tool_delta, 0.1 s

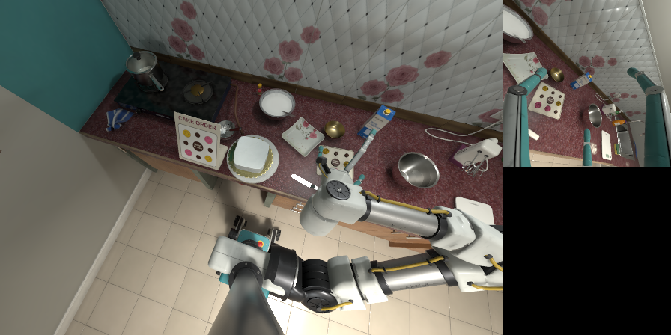R 325 548 261, 58 37 73, 80 -42 -42, 175, tips 0 -96 200, 83 48 200, -83 48 200. Base. Camera 961, 0 93 36, 100 0 0

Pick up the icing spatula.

R498503502500500500500 B500499500
